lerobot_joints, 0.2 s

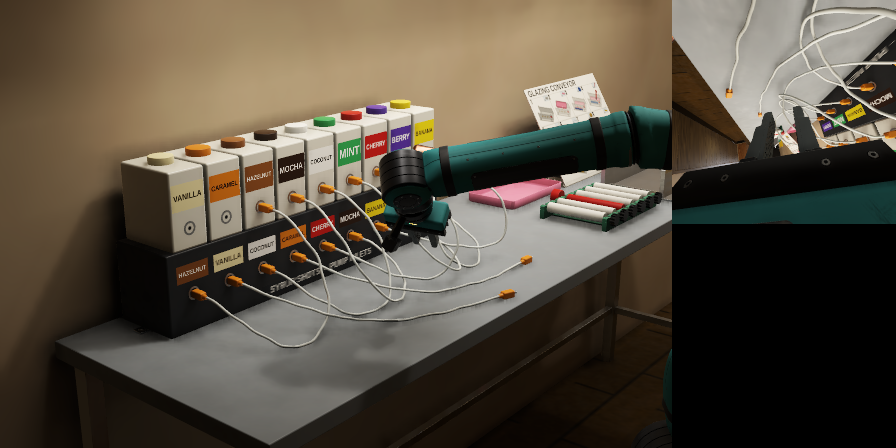R joints -23 -10 112 -45 89 111, 543 34 148, 15 -70 -70, 99 15 7, 25. Camera -175 1550 700, 49 -82 -30, -86 -51 -2
{"j1.pos": -22.9, "j2.pos": -10.3, "j3.pos": 112.1, "j4.pos": -44.6, "j5.pos": 89.1, "j6.pos": 111.5, "grip.pos": 23}

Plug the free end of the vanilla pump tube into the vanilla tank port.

{"j1.pos": -14.3, "j2.pos": -11.6, "j3.pos": 115.7, "j4.pos": -37.6, "j5.pos": 96.8, "j6.pos": 122.4, "grip.pos": 23}
